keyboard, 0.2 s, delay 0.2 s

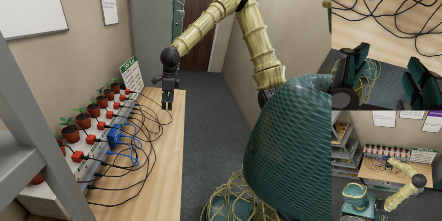R 24 401 674, -1 100 1, 13 -1 99, 68. Base. Camera 652, 2 55 83, 100 -3 0

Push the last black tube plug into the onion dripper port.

-
